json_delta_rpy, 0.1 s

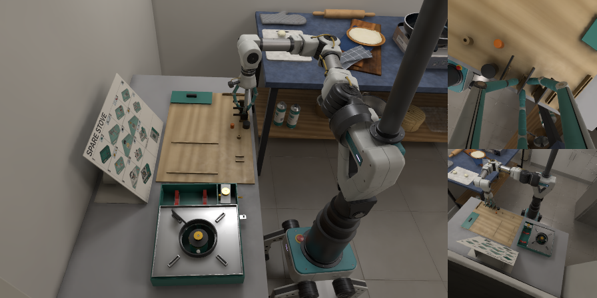R 339 -500 36, 0 0 -100, -10 -100 0, 21, tips 0 -17 200, 15 8 199, -15 8 199. Base. Camera 563 550 963, -9 -66 -75, -100 9 4

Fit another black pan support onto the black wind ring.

{"arm": {"grip": 0.08, "thumb": {"thumb_x": 0.0, "thumb_y": 2.0, "thumb_z": 0.0}, "index": {"index_x": -2.0, "index_y": -1.0, "index_z": 0.0}, "middle": {"middle_x": 2.0, "middle_y": -1.0, "middle_z": 0.0}}}
